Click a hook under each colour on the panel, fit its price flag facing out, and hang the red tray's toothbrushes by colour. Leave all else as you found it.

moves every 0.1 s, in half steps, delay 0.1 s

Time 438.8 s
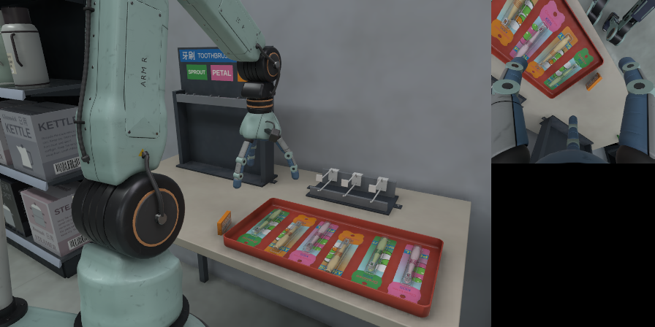C520 R510577437500600499403500523142t500418647i571541647m429541647e466466379

hold
B501502498
B505506494
B510511488
B515517481
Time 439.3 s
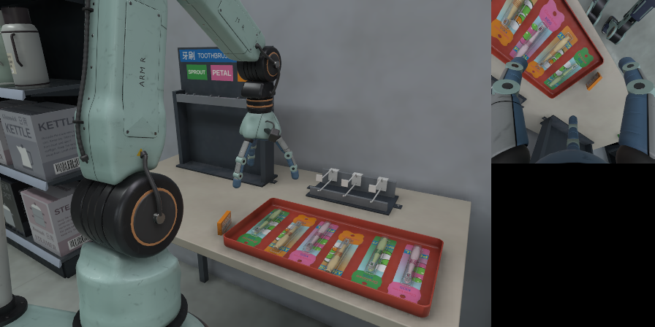C520 R510577438500600499403500525142t500418647i571541647m429541647e465466382

B519522476
B524527471
B527530467
B529532464
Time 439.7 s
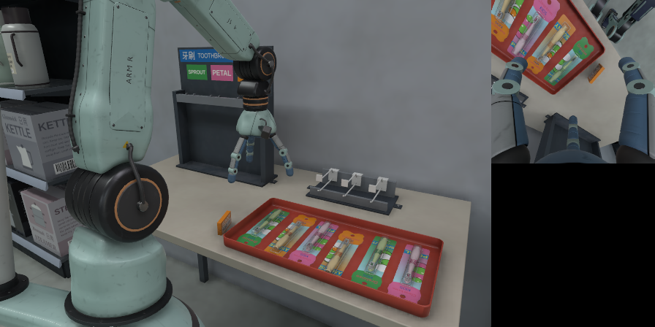C520 R508577445500600499405500532142t500418647i571541647m429541647e460466390

B530533462
B531534462
B531535462
B531534462
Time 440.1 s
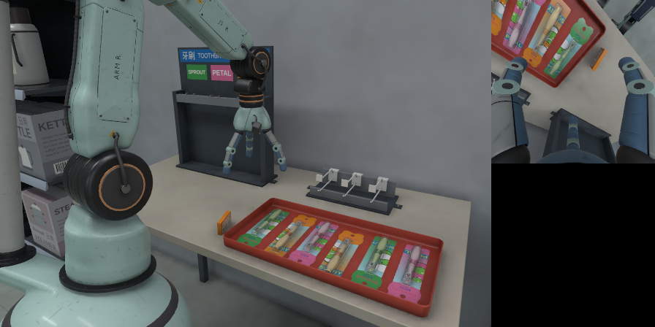C520 R506577456499600499410500543142t500418647i571541647m429541647e452466406

B529531464
B526528468
B523526472
B518521477
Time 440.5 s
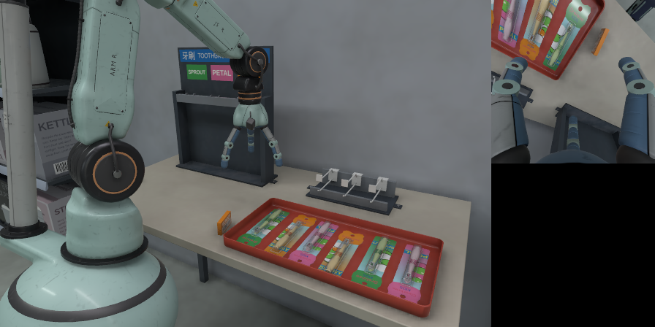C520 R505577466499600499415500552142t500418647i571541647m429541647e446466423

B514516482
B509511488
B504505494
hold
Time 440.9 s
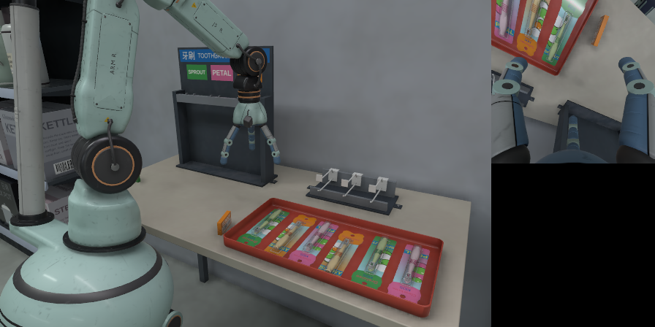C520 R505577471499600499417500556142t500418647i571541647m429541647e443466432

hold
hold
hold
R507502504t500502500i498499500m502499500
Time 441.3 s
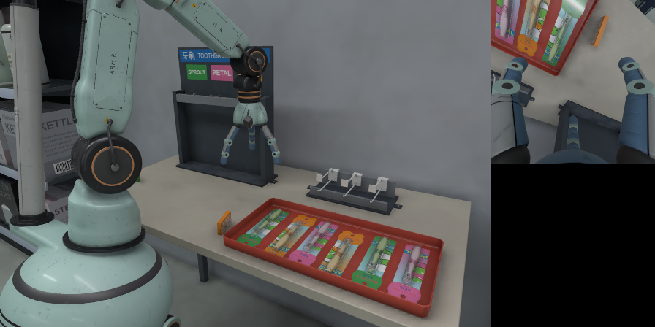C520 R505577470499600499417500556142t500418647i571541647m429541647e443466432

R517504511t500512500i490494500m510494500
R532508519i490494500m510494500
R543512527t500510499i491495499m509495499
R553514531t500507499i491495499m509495499
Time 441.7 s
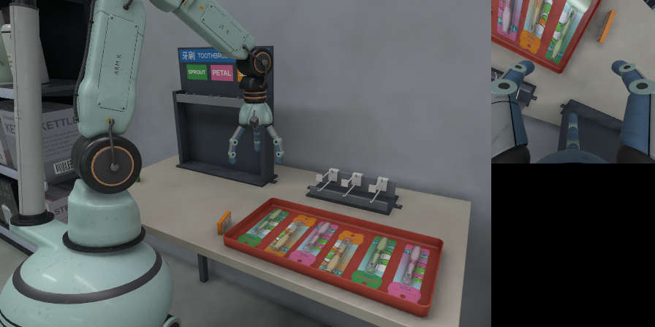C520 R510578473499600499417500556126t500429647i561535647m439535647e447468434

R558514535500502500500t500506500i490495500m510495500
R558514535t500506500i489494500m511494500
R559516533t500506500i489494500m511494500
R559516533501500499500t500507500i490494500m510494500
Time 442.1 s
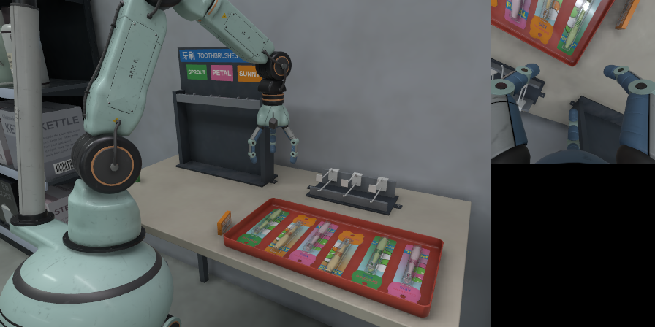C520 R522582481499600499418500557103t500437646i550529647m450529647e458473441

R558516535t500508500i490494500m510494500
R558516535t500508500i490494500m510494500
R558516535t500509500i490494500m510494500
R558518535t500509500i490494500m510494500
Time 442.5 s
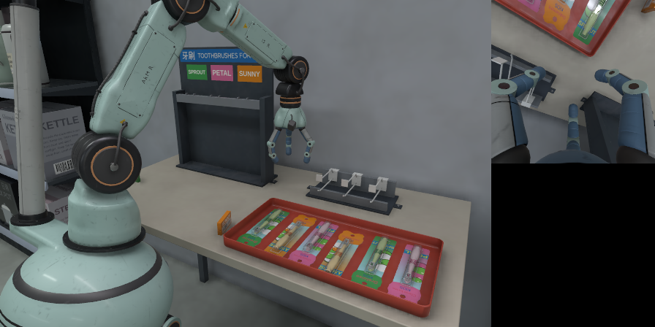C520 R535585488499600499418499557079t500446646i538522647m462522647e469480448

R561518535t500511500i490494500m510494500
R559518536t500512500i491495500m509495500
R558520535t500512500i496497500m504497500
R556522536503498497500t500512500i497498500m503498500
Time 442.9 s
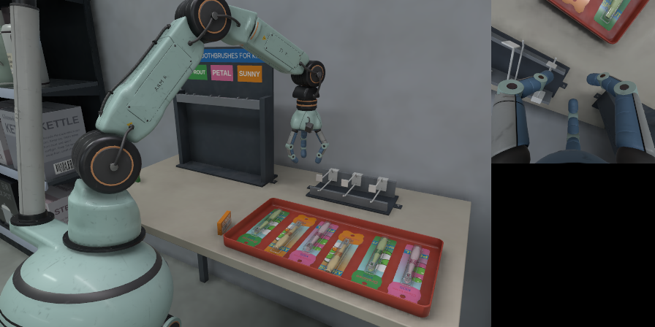C520 R548589496499600499418500557053t500460647i527516647m473516647e480489454

R556522536t500504499i494496498m506496498
R555522535t500517494i476486489m524486489
R554524533t500505499i494497498m506497498
R548524534t500518494i482490491m518490491
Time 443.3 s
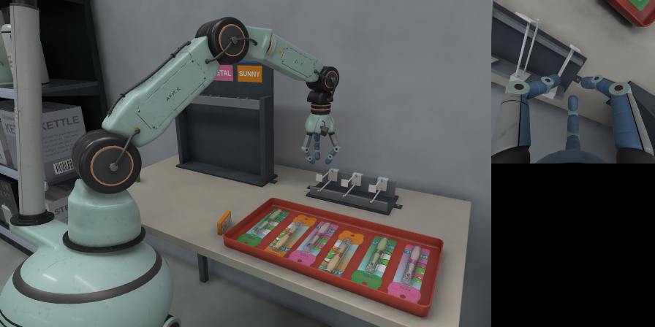C520 R562595505500600500417500556019t500476643i512507641m488507641e492506460

R541522530501498499500t500495504i513508506m487508506
R529516522t500494503
R519512512
R509506505i507504502m493504502
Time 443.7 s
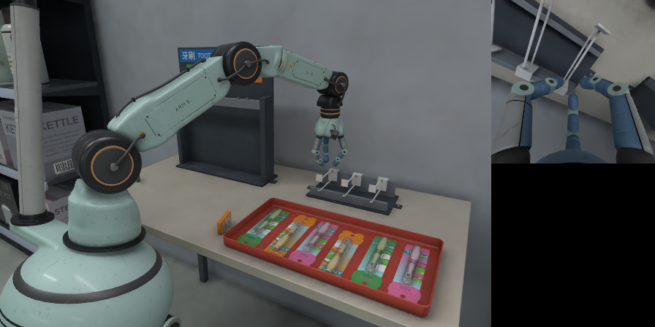C520 R568598509500600500417500555034t500473646i521512646m479512646e497515463

hold
hold
hold
R503510500t500505500i495497500m505497500
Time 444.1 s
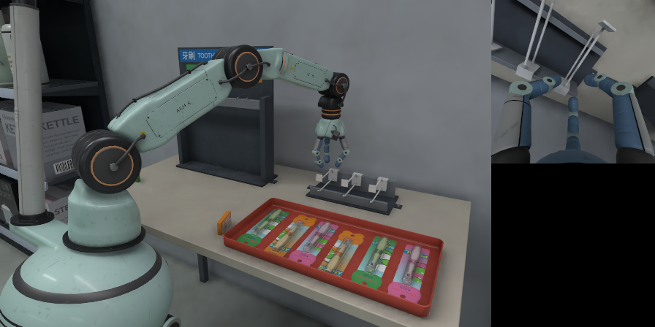C520 R569599510500600500417500555042t500471647i525514647m475514647e498517463

R503520500
R503530500t500505500
R503534500500502500500t500505500i495497500m505497500
R501532499t500505500i495497500m505497500
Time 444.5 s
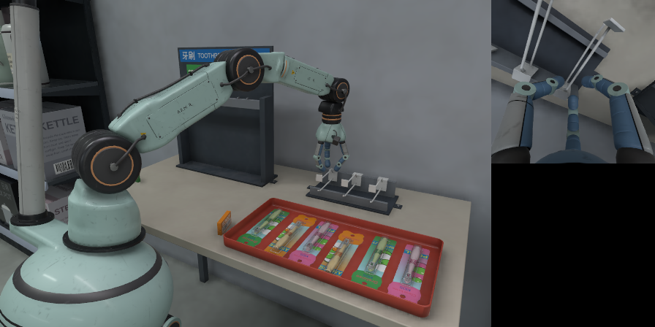C520 R570604510500600500417500555031t500476647i520512647m480512647e498519464

R501522499t500505500i495497500m505497500
R500508500t500505500i495497500m505497500
Rt500505500i495497500m505497500
Rt500505500i495497500m505497500
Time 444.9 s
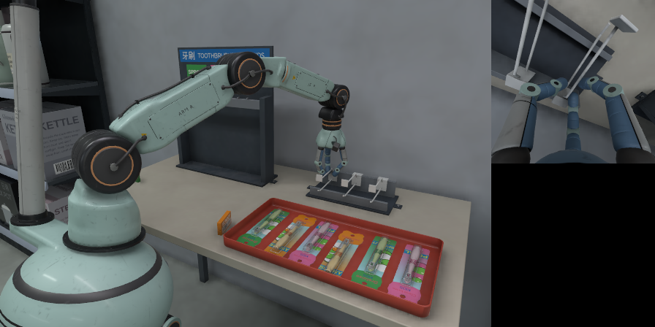C520 R570608510500600500417500556019t500482647i515509647m485509647e499521464

Rt500505500i495497499m505497499
Rt500505500i495497499m505497499
Rt500505500i495497500m505497500
Rt500505500
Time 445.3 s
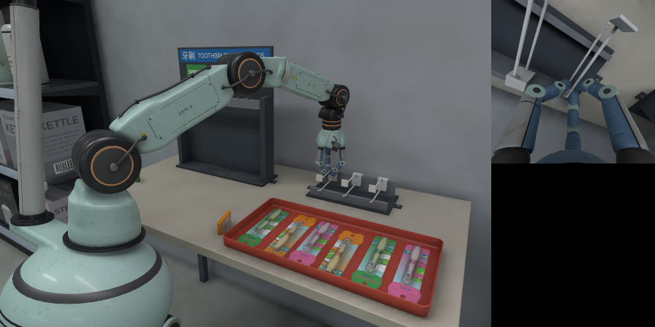C520 R570608510500600500417500556006t500488647i509505646m491505646e499521464

Rt500505500i496497500m504497500
Rt500505500i496498500m504498500
Rt500503498i495497497m505497497
Rt500506496i491495494m509495494
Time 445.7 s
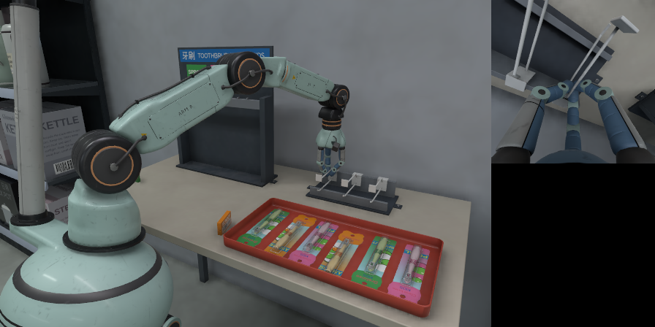C520 R570608510500600500417500556000t500492648i507504648m493504648e499521464

Rt500509494i487492491m513492491
Rt500510495
hold
hold
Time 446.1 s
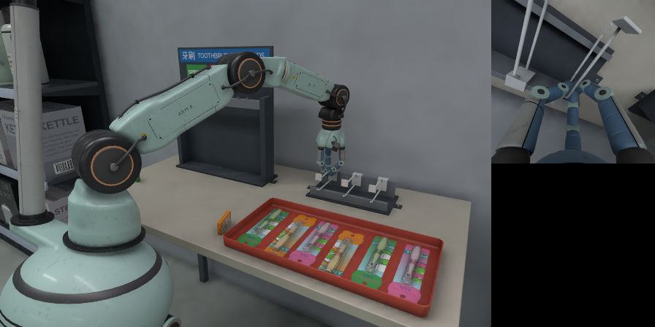C520 R570608510500600500417500556000t500493646i506503647m494503647e499521464

hold
hold
R500492500
R500482500
R499468499
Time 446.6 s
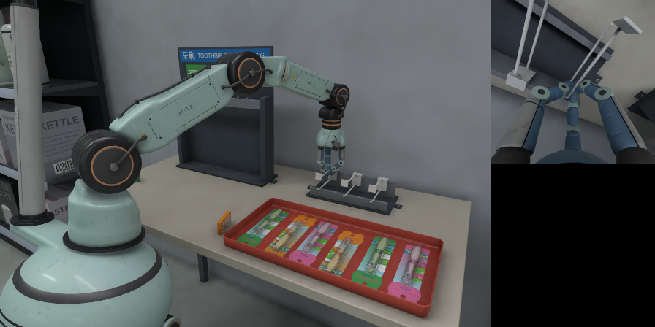C520 R570606510500600500417500556000t500493646i506503647m494503647e499520464

R493458499
R477452495499502501500
R457448490499504501500
R433448484500508500500
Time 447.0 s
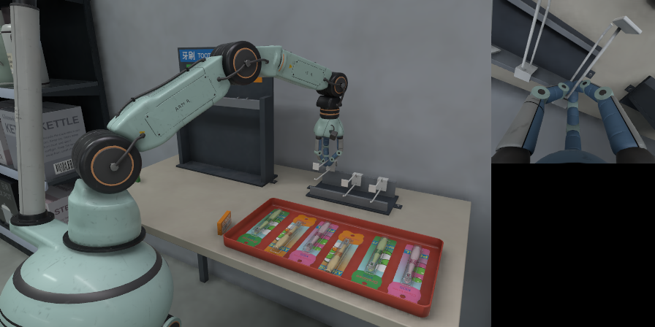C520 R566597509500600500418500557000t500493646i506503647m494503647e496515463

R412448480500510500500
R397450481500510500500
R395452481500510500500
R392450484499508501500
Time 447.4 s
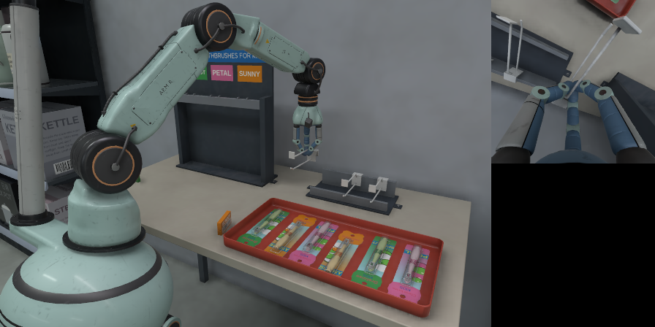C520 R547586505501600501422500563000t500493646i506503647m494503647e482494458

R392450490499506501500
R391450497
R393452504499502501500
R393450512499500501500
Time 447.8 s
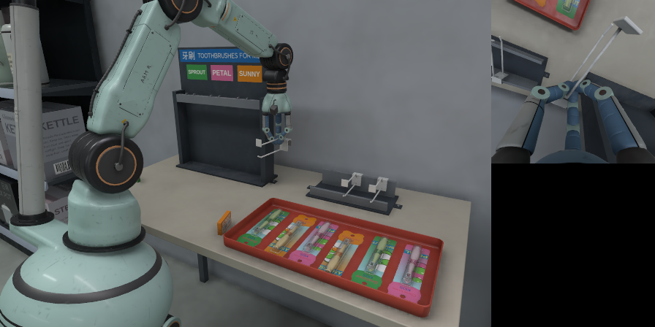C520 R523575503501600500425501566000t500493646i506503647m494503647e465479451

R395450519
R395452528500494503500
R397452535500492503500
R398452542500492500500
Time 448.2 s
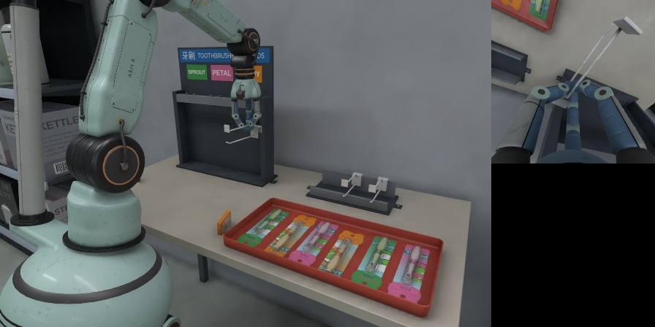C520 R500565508501600500423501564000t500493646i506503647m494503647e451471444

R401452550500490500500
R404454556501488501500
R406456560500490503500
R409458565500490503500
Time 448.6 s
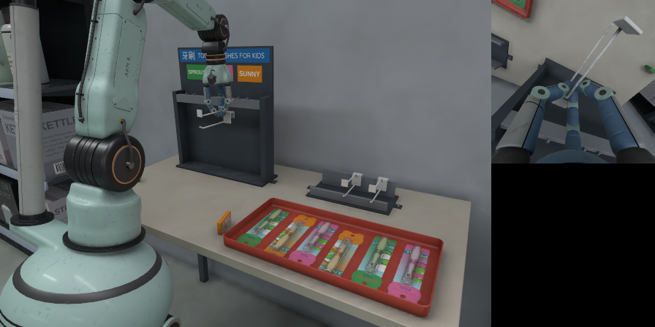C520 R479555518502600500419502558000t500493646i506503647m494503647e445469441

R410460570501492501500
R414460575500494500500
R418462576500494500500
R418466582
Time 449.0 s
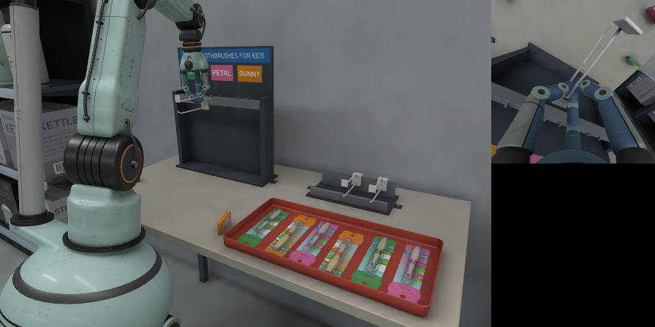C520 R460546534503600500416502554000t500493646i506503647m494503647e443471447

R422468583
R433474580
R443480573
R458484557501502501500
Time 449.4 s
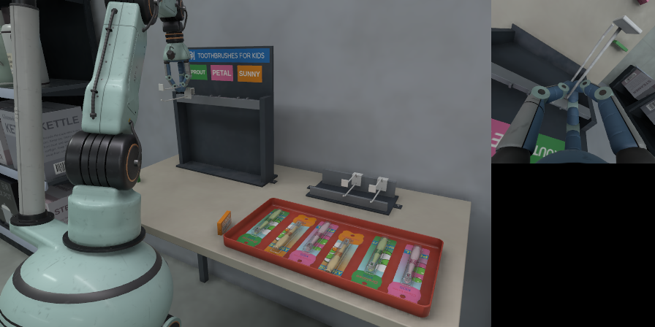C520 R445539552503600500415502553000t500493646i506503647m494503647e440478462

R476490535
R489496517
hold
R500500500
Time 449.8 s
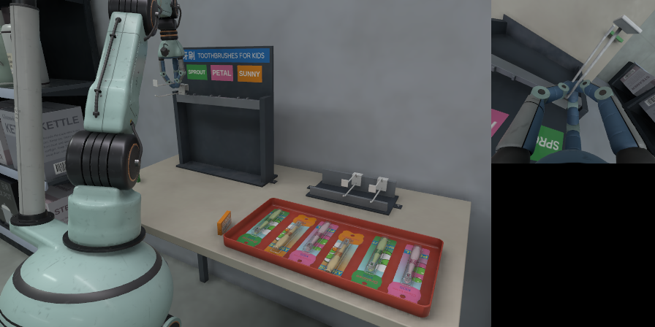C520 R440538558503600500416502554000t500493646i506503647m494503647e437484471

hold
hold
R506504505
R510510512
